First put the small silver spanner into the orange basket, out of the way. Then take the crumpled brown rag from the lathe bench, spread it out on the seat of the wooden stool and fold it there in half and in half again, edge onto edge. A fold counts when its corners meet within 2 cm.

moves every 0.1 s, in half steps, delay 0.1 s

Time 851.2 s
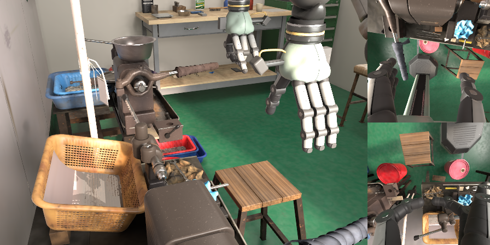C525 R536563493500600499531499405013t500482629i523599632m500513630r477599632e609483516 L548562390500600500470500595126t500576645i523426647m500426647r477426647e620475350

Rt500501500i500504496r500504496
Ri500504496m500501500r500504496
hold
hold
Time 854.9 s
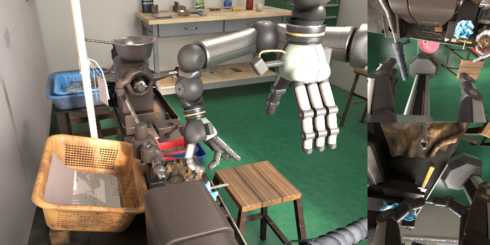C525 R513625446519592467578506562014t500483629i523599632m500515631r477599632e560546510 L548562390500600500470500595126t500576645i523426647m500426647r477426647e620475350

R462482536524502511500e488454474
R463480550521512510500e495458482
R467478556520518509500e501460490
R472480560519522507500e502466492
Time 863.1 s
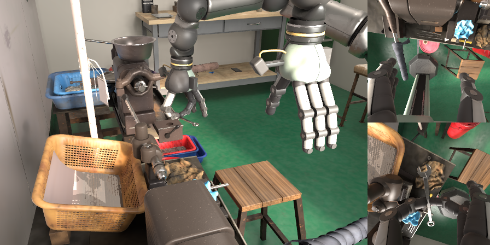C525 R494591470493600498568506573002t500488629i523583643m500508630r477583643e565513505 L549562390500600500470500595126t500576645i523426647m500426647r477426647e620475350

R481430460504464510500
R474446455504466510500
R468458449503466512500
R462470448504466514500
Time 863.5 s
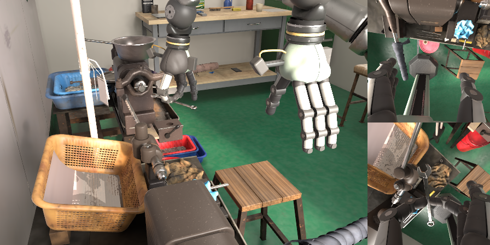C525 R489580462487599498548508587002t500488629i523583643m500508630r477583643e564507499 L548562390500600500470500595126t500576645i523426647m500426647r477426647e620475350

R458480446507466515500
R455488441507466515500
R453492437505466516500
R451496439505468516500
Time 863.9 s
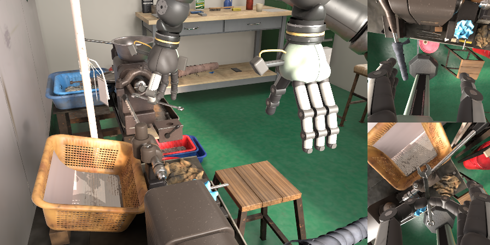C525 R479576450477597498523507597002t500488629i523583643m500508630r477583643e561504489 L548562390500600500470500595126t500576645i523426647m500426647r477426647e620475350

R450500440505468516500
R450506440505466516500
R445520440504466517500e473536453
R443536444504470517500e469548456
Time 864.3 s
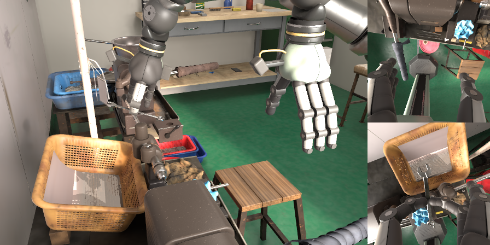C525 R465578435466594494493504600002t500488629i523583643m500508630r477583643e556508475 L549562390500600500470500595126t500576645i523426647m500426647r477426647e620475350

R442558454505474516500
R445572462505480516500
R454586472503486512500
R460590483502490511500
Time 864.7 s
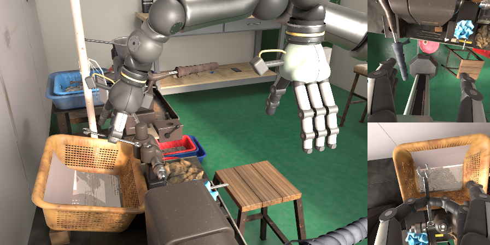C525 R454591426459591492478499598002t500488629i523583643m500508630r477583643e551516468 L548562390500600500470500595126t500576645i523426647m500426647r477426647e620475350

R467586490500494507500
R476576492502496506500
R479568492500498504500
R483562492
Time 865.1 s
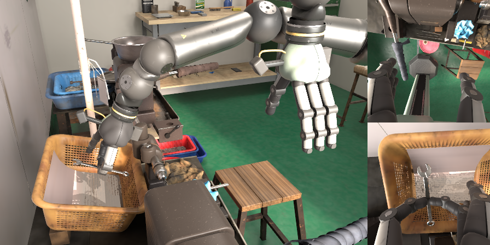C525 R446610424455589490473497596002t500488629i523583643m500508630r477583643e547529462 L548562390500600500470500595126t500576645i523426647m500426647r477426647e620475350

R486560492499500503500
R488558496
R492550498
R495538496
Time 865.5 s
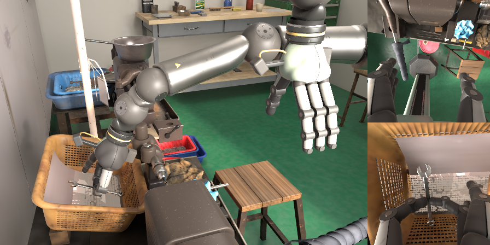C525 R442625423455589490473497596002t500488629i523583643m500508630r477583643e546543454 L548562390500600500470500595126t500576645i523426647m500426647r477426647e620475350

R498528497
R501522497
R503518501
R504518500
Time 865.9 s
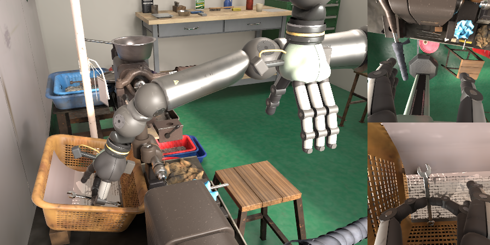C525 R441631422454588490473497596002t500488629i523583643m500508630r477583643e546549450 L548562390500600500470500595126t500576645i523426647m500426647r477426647e620475350

R506516501
R506516501
hold
R506500498
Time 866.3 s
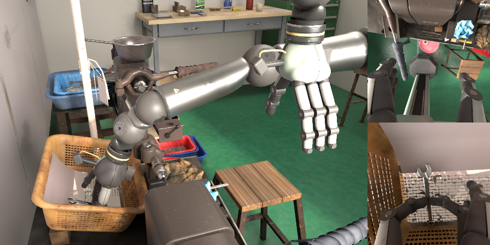C525 R440635422454588490473497596002t500488629i523583643m500508630r477583643e547552448 L548562390500600500470500595126t500576645i523426647m500426647r477426647e620475350

hold
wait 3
R508496502
hold
R508494502
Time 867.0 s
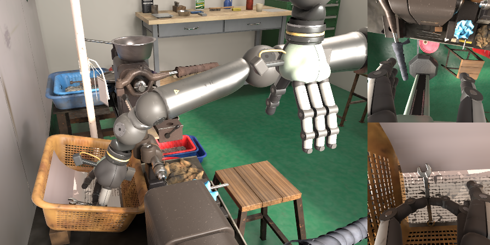C525 R441635422454588490473497596002t500488629i523583643m500508630r477583643e547552449 L548562390500600500470500595126t500576645i523426647m500426647r477426647e620475350

R507496500
hold
Rm500496498
Rt500501500m500499500
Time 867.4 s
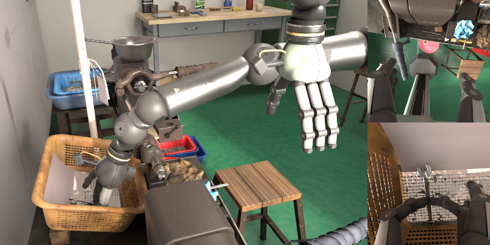C525 R441635422454588490473497596002t500488629i523583643m500508630r477583643e546551450 L548562390500600500470500595126t500576645i523426647m500426647r477426647e620475350

Rt500499500m500501500
hold
Rt500498500m500502500
Rt500497500i500504498m500503500r500504498
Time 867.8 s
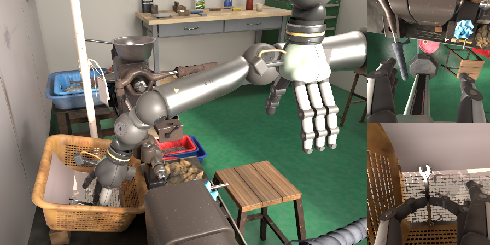C525 R441635422454588490473497596003t500488629i523583643m500509630r477583643e546551450 L548562390500600500470500595126t500576645i523426647m500426647r477426647e620475350

Rt500494500i500511493m500507500r500511493
Rt500492500i500515490m500509500r500513492
Rt500494500i500513491r500512492
Ri500509493r500509493
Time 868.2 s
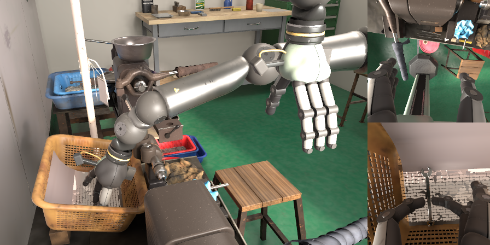C525 R441635422454588490473497596013t500483629i523591638m500514630r477591638e546551450 L548562390500600500470500595126t500576645i523426647m500426647r477426647e620475350

Ri500506495r500507494
Ri500504497r500505496
Ri500503498
Rr500502499
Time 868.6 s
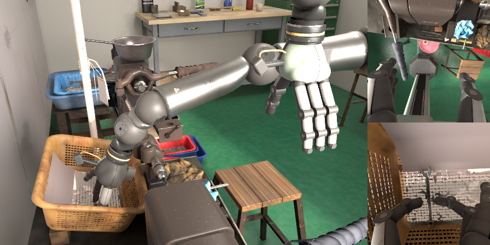C525 R441635422454588490473497596021t500480629i523602630m500519630r477601630e546551450 L548562390500600500470500595126t500576645i523426647m500426647r477426647e620475350

hold
hold
R508484502t500497500m500504500
R511470502t500493500m500507500
R515448502t500490501m500510500
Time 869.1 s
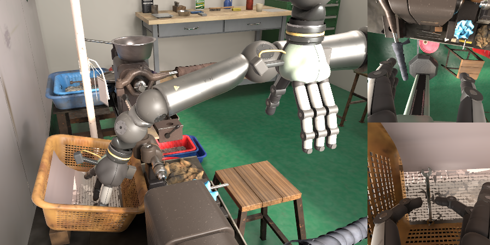C525 R441633422454588490473497596024t500478629i523602629m500520630r477603629e546550451 L548562390500600500470500595126t500576645i523426647m500426647r477426647e620475350

R519434504t500488502m500511501
R522416505
R525410506t500494501
R530406507501502497500
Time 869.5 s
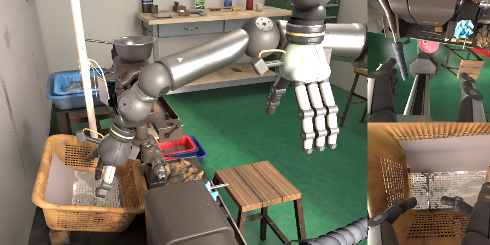C525 R445615424454588490473497596047t500467630i523602629m500532631r477603629e546533462 L548562390500600500470500595126t500576645i523426647m500426647r477426647e620475350

R534406509500504496500
R537408510500504496500m500501501
R540412510498506494500
R540410510497506492500
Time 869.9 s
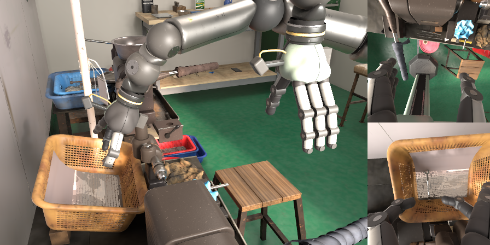C525 R452598426456589491476498597049t500465630i523602629m500533632r477603629e549523467 L548562390500600500470500595126t500576645i523426647m500426647r477426647e620475350

R540412510499506491500
R535422511500506493500
R530436507500504496500
R522454505500504496500
